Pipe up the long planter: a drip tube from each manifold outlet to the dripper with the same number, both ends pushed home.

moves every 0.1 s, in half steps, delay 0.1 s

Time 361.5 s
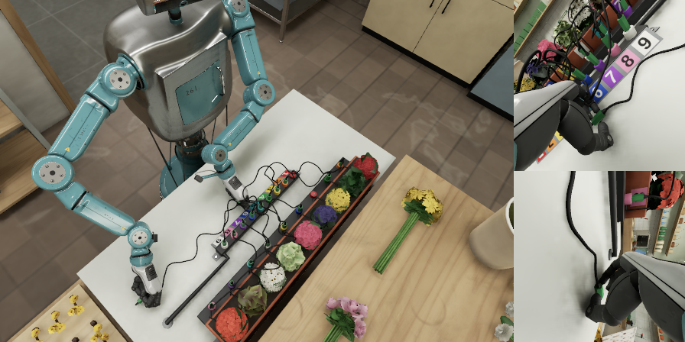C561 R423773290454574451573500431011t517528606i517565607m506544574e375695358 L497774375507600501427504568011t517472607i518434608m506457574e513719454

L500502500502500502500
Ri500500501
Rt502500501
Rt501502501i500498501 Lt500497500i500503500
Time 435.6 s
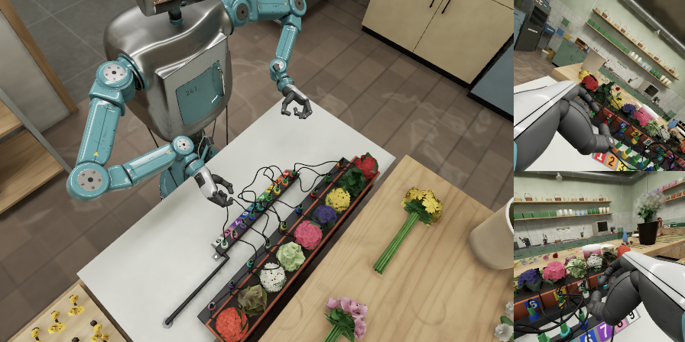C561 R493734361581557485497478402005t518533606i518562608m506544575e401695350 L545729438475520405403500525016t518475606i517431607m506456574e545701556

R499520520501532478500e536588532
R496518524501532478500e532590541
R494518527503530478500e527588551
R491520529503530478500e521586558
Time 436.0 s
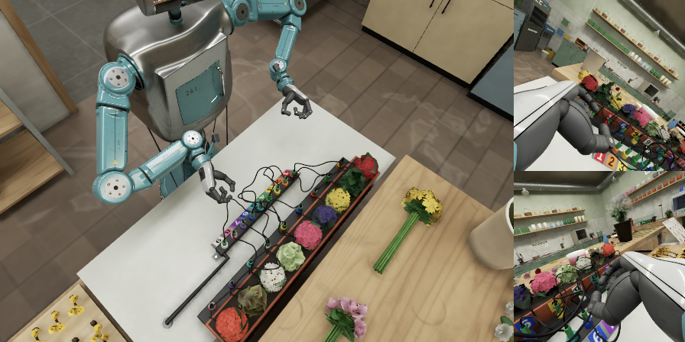C561 R493737365584544466471483406005t518532606i518562608m506544575e408713357 L545729438475520405403500526016t518475606i517431607m506456574e545701556

R491520533501532478500e510596576
R487518534501532478500e495604598
R485520534503530478500e489596608
R494528523503528480500e499572595
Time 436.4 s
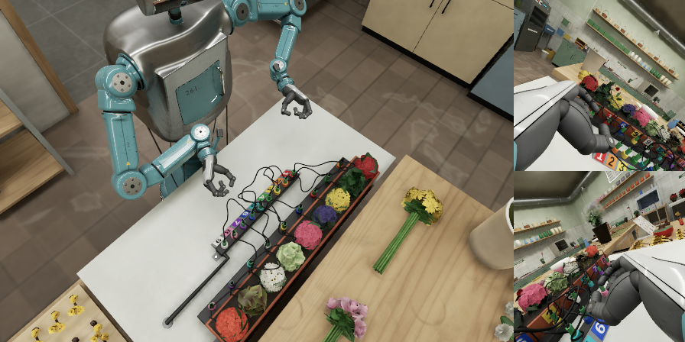C561 R490741371580531448448491415005t518532606i518562608m506544575e411733373 L545729438475520405403500526016t518475606i517431607m506456574e545701556

R511534510501526482500e512548577
R526536488500516488500e513530557
R539534470501506496500e510520542
R540528462e512512530
